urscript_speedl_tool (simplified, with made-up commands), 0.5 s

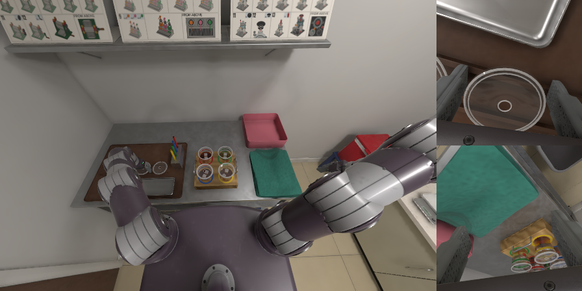R 457 620 264, -32 93 17, -49 -1 -87, 94. L -516 901 438, 0 100 0, -99 0 -17, 93. Base. Camera 928, 0 81 59, 100 0 0

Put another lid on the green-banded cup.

right: speedl(in_tool([-0.001, 0.000, 0.000, 0.00, 0.00, 0.00]), a=5)
right: rq_move(0)
left: speedl(in_tool([0.010, -0.022, -0.058, 0.00, 0.00, 0.01]), a=5)
left: rq_move(17)
set_base([0.000, 0.000, 0.000])
